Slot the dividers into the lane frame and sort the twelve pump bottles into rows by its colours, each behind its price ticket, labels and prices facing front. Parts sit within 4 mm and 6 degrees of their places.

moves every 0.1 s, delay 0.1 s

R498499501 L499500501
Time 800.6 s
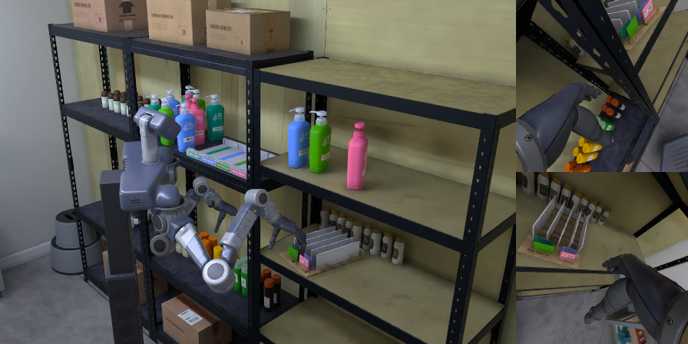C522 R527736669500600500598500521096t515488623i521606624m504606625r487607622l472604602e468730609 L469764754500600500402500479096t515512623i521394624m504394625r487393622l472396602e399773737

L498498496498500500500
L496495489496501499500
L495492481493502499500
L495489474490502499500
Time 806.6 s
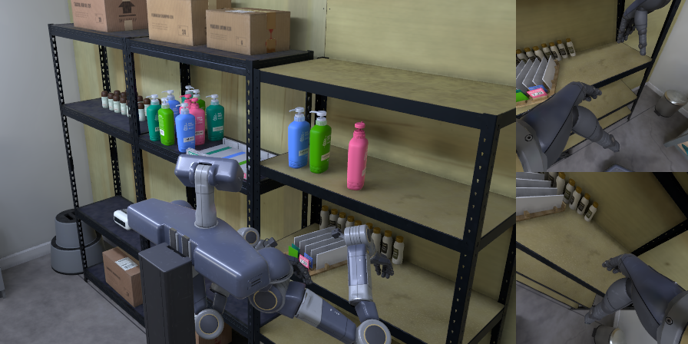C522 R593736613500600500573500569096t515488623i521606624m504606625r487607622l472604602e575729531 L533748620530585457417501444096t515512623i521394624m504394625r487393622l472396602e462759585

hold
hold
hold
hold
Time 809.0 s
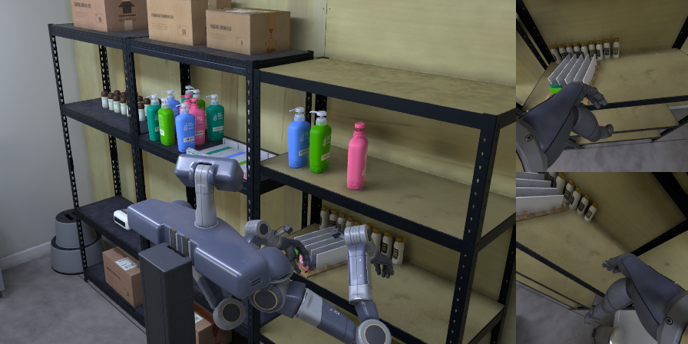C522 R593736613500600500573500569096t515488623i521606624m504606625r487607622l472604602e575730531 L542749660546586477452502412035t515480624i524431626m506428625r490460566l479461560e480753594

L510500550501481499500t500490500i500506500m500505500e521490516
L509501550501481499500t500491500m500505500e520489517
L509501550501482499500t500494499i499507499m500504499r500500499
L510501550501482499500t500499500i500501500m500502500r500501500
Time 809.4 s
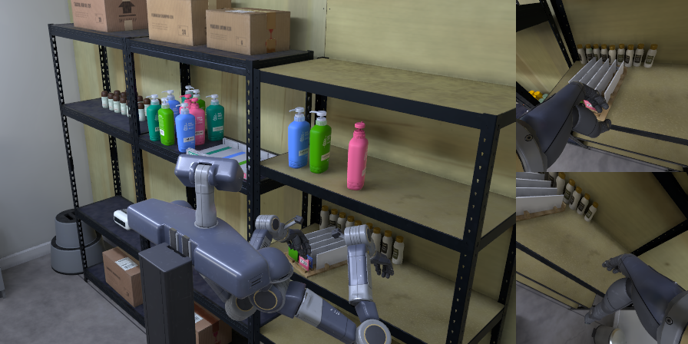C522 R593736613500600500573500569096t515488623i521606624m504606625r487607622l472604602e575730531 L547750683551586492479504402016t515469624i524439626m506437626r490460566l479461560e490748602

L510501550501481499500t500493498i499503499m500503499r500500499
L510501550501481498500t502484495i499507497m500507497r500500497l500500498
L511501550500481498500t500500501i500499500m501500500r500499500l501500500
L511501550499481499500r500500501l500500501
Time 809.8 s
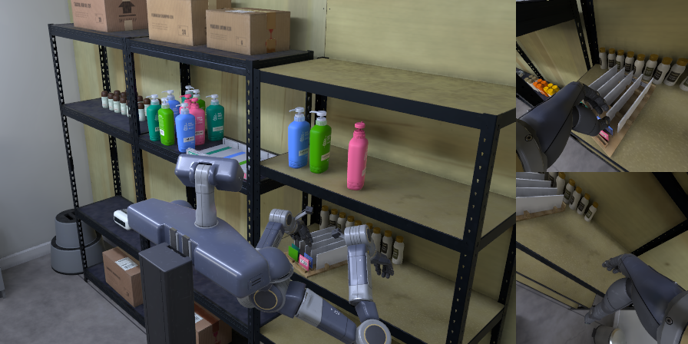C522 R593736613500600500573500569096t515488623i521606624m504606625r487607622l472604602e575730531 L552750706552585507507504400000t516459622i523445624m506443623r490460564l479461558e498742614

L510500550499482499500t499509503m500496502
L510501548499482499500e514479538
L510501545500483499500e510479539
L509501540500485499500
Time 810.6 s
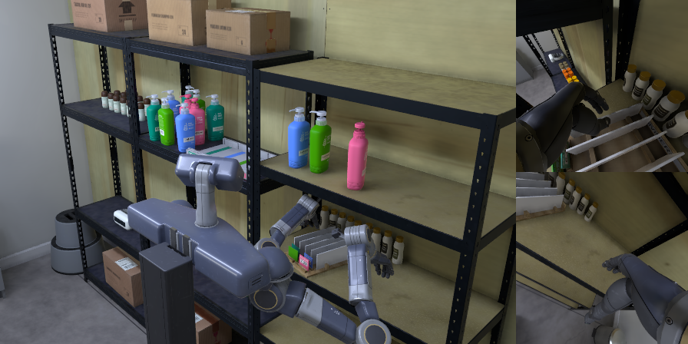C522 R593736613500600500573500569096t515488623i521606624m504606625r487607622l472604602e575730531 L561753743545585527550501413012t515467625i523440625m506439625r490460566l478461560e505728643

L499505501500499500500
L498501500
L498500499
hold
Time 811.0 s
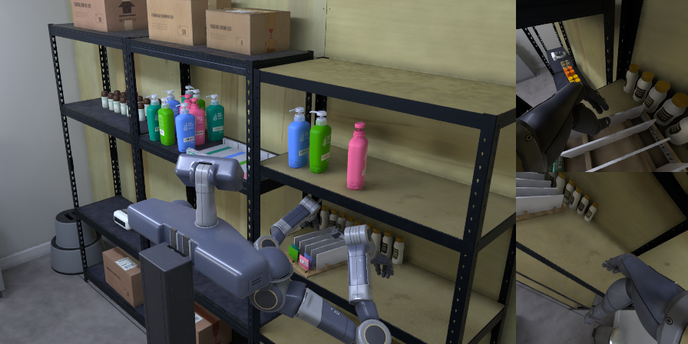C522 R593736613500600500573500569096t515488623i521606624m504606625r487607622l472604602e575730531 L562755743545585528551501414012t515467625i523440625m506439625r490460566l478461560e505728644

L498502500
L498509502
L498514504499500499500
L498515503
L498514501
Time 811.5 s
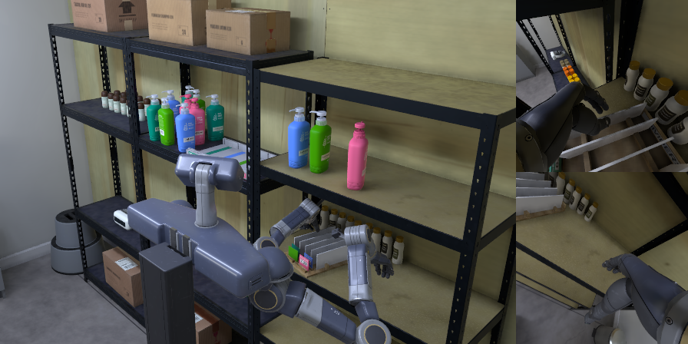C522 R593736613500600500573500569096t515488623i521606624m504606625r487607622l472604602e575730531 L562759744546585527551500414012t515467625i523440625m506439625r490460566l478461560e504730645

L498511500
L497507500
L497503499
hold
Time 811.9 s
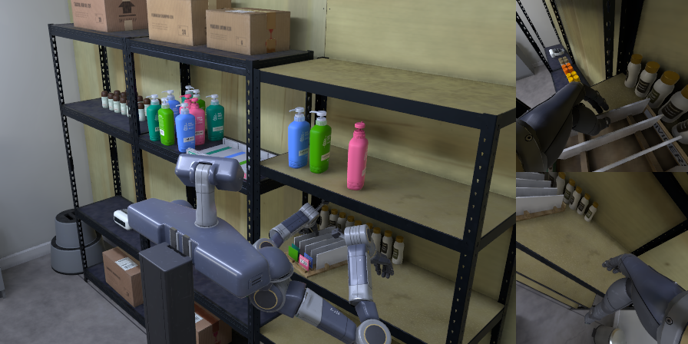C522 R593736613500600500573500569096t515488623i521606624m504606625r487607622l472604602e575730531 L562764745546585527551500414012t515467625i523440625m506439625r490460566l478461560e503732646

hold
hold
Lt500494500i500505500m500505500
hold
Lt500494500i500505500m500505500
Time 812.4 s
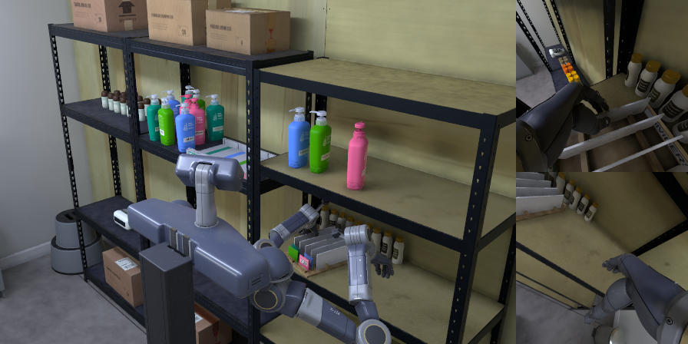C522 R593736613500600500573500569096t515488623i521606624m504606625r487607622l472604602e575730531 L562764744546585527551500414006t515463625i524443626m506442625r490460566l478461560e503732645

Lt500495500i500506500m500505500
Lt500498500i500506500m500505500
Lt500498499i500502499m500501499
L499500500t501491497i499503498m500502498r500500499l501500499
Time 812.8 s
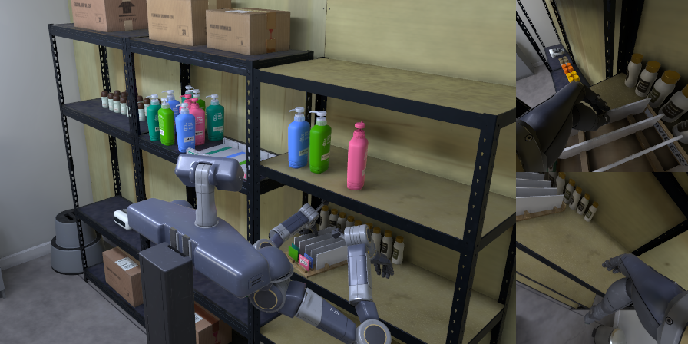C522 R593736613500600500573500569096t515488623i521606624m504606625r487607622l472604602e575730531 L561764744546585527551500414001t515463625i524447626m506446626r490460566l478461560e503732645

Lt501484494i499504497m500504497r500500497l501500497
Lt502481493i498507497m500507497
L498497500i498508497r500500497
L498491500i498509497r500500497l501500497
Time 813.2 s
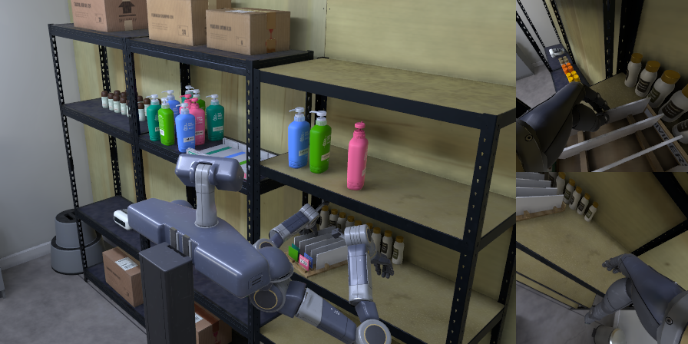C522 R593736613500600500573500569096t515488623i521606624m504606625r487607622l472604602e575730531 L562764745546585527551500414000t515460624i524445626m507445625r490460563l479461557e503732646

L498485500t501484494m499507496
L497480499r500500497
L496479499501502500500r500500497l500500498e504492497
L491485499504505500500e503501491
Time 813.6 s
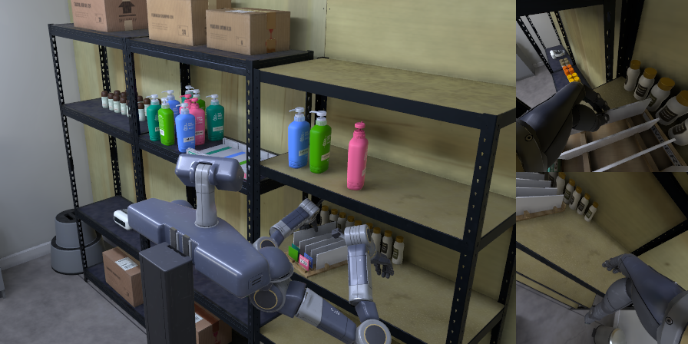C522 R593736613500600500573500569096t515488623i521606624m504606625r487607622l472604602e575730531 L561756745546585527550500413000t515460624i524446626m507445625r490460560l479461554e504729645

L486491499506507501500t502484494r500499497l500500498
L483494499508508501500
L480493497508507501500
L475492491508505501500m499507497r499499499l500499499
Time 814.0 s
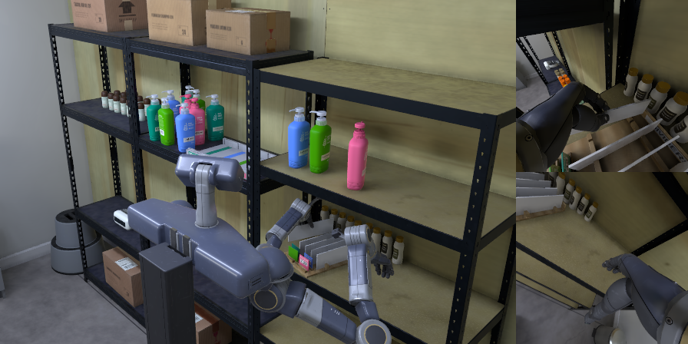C522 R593736613500600500573500569096t515488623i521606624m504606625r487607622l472604602e575730531 L555753744548582531540511409000t515460624i524446626m507445625r491460557l479461552e503736637

L469491485507503501500
L464490478505499502500e492517473
L461489473503496502500r500498499l500499499e491515471
L459490471502494501500e489515472
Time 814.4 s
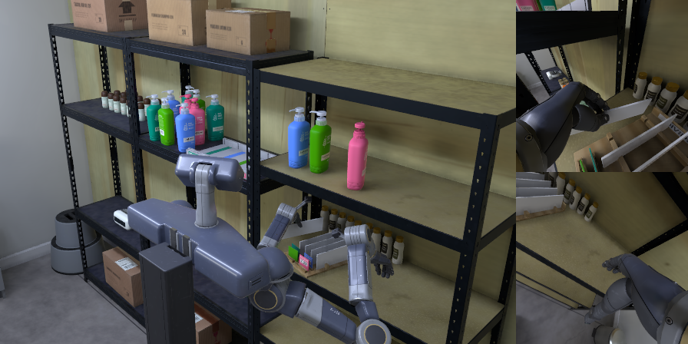C522 R593736613500600500573500569096t515488623i521606624m504606625r487607622l472604602e575730531 L540748735546580538539519410000t515460624i524446626m506445625r490459556l478459552e499744625

L459490470501493501500e488513473
L460490469501492502500e488511474
L460490468500491502500
L459490468499490501500
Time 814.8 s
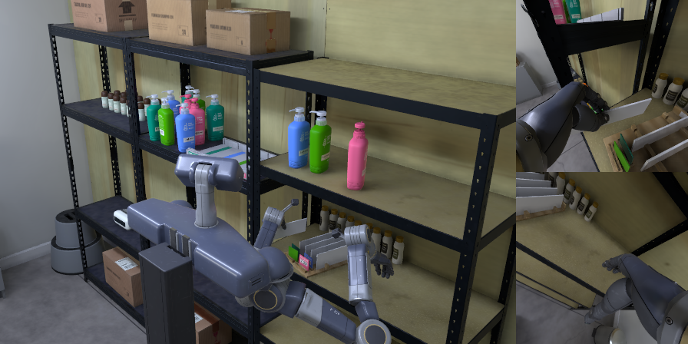C522 R593736613500600500573500569096t515488623i521606624m504606625r487607622l472604602e575730531 L522744722540580544549522416000t515460624i524446626m506445625r490457556l478459551e492750612

L459491469499489501500
L458493470499489501500
L457494471499489500500e486506481
L456496473498488500500e487504482
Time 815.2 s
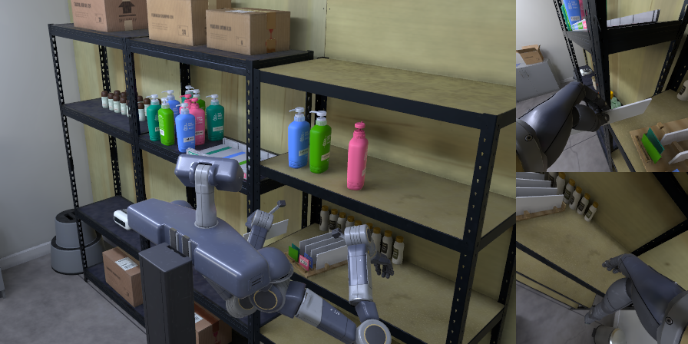C522 R593736613500600500573500569096t515488623i521606624m504606625r487607622l472604602e575730531 L503741709532581549561522424000t515460624i524446626m506445625r490457556l478459551e485754604

L455498475498487499500e488504486
L453502479497486498500
L454506485496486497500
L457509493496486496500
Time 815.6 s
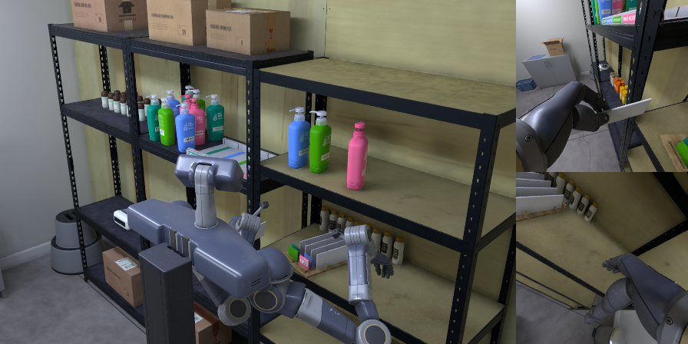C522 R593736613500600500573500569096t515488623i521606624m504606625r487607622l472604602e575730531 L483741700525582552576517437000t515460624i524446626m506445625r490457556l478459551e479757599

L462513501496487495500
L470517510496489495500
L478519520496491496500
L485521530496492496500e518494522
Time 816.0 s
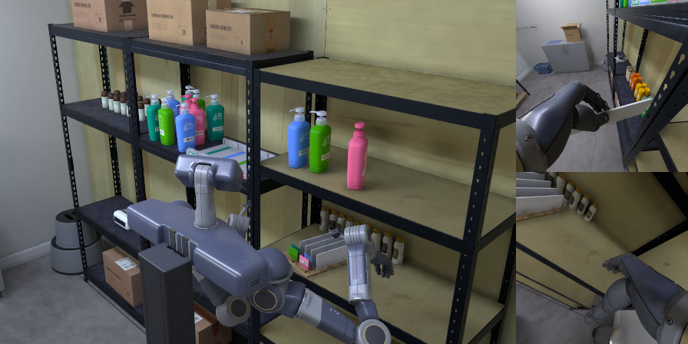C522 R593736613500600500573500569096t515488623i521606624m504606625r487607622l472604602e575730531 L470748704522583551586508450000t515460624i524446626m506445625r490457556l478459551e481758603

L491522536497493496500e519492527
L497521537497495497500e517494529
L501519536498497498500e513495528
L503516531499498498500e510496524
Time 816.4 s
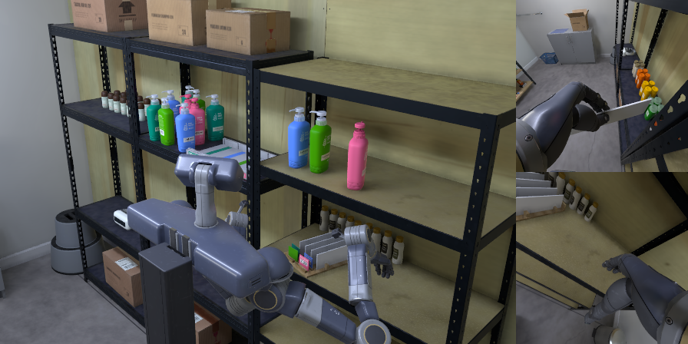C522 R593736613500600500573500569096t515488623i521606624m504606625r487607622l472604602e575730531 L469758720522585548590502457000t515460624i524446626m506445625r490457556l478459551e489755616

L503512525
L503508519500500499500
L502505513
L501502506
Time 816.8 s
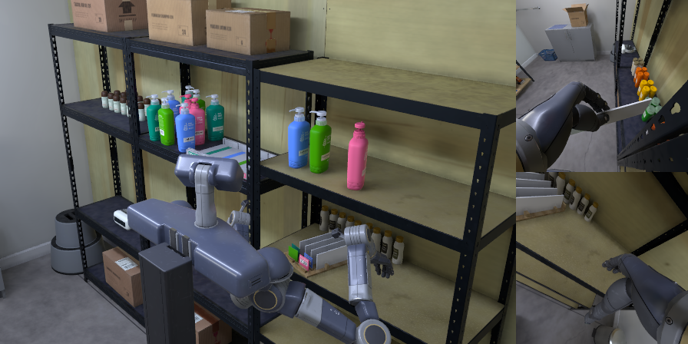C522 R593736613500600500573500569096t515488623i521606624m504606625r487607622l472604602e575730531 L471762729522585548591500458000t515460624i524446626m506445625r490457556l478459551e491754622

hold
Lt503484494i497509496l500499500
hold
B500501500
B500506500
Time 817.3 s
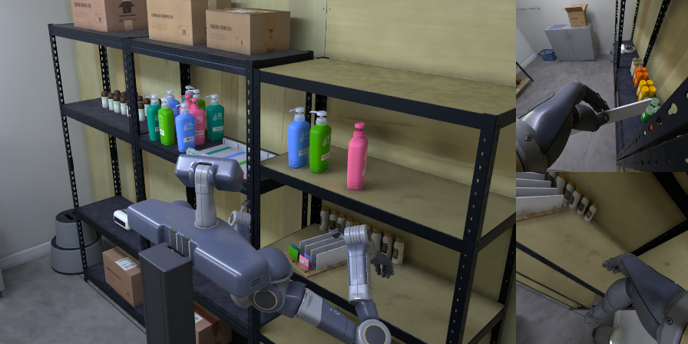C522 R593736613500600500573500569096t515488623i521606624m504606625r487607622l472604602e575730531 L471762730522585548590500457000t515460624i523446625m506445625r490457556l478458551e491754623

B500514500
B500523500
B500531501
B500539501
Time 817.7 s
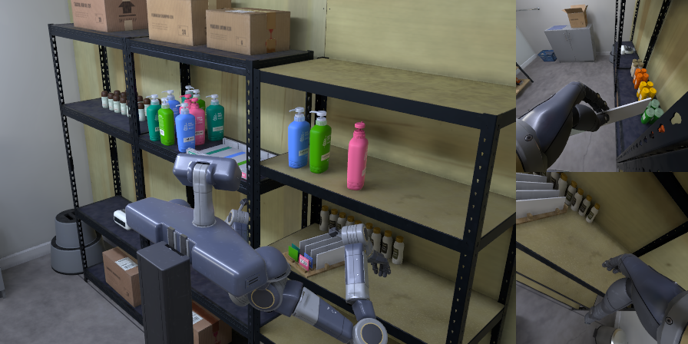C522 R588736618499600500573500568096t515488623i521606624m504606625r487607622l472604602e569729538 L467762734522585548590501457000t515460624i523446625m506446625r490457556l478458551e484754630

B500545500
B500550500
B500555501
B500560501
